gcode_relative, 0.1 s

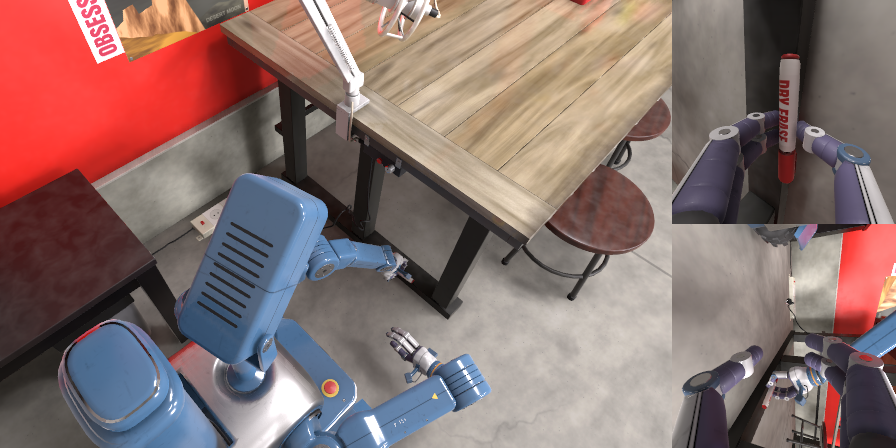R 490 -107 173, 0 97 -25, 0 25 97, 46, tips 0 -32 145, 12 31 147, -12 31 147. L 744 76 72, 49 -2 -87, -87 -4 -49, 11, tips 0 18 145, 12 -10 146, -12 -9 147. Camera -26 -311 1491, 43 40 -81, 71 -70 3

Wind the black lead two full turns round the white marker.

T1 G91 G1 X0.9 Y0.5 Z0.0 A0.1 B0.8 C-0.2 S45.7
T1 M100 (thumb) 0.0 1.5 -1.3
T1 M100 (index) 0.0 -1.3 -0.6
T1 M100 (middle) 0.0 -1.2 -0.5
T2 G91 G1 X-1.0 Y0.1 Z0.8 A0.2 B0.0 C-0.8 S0.0
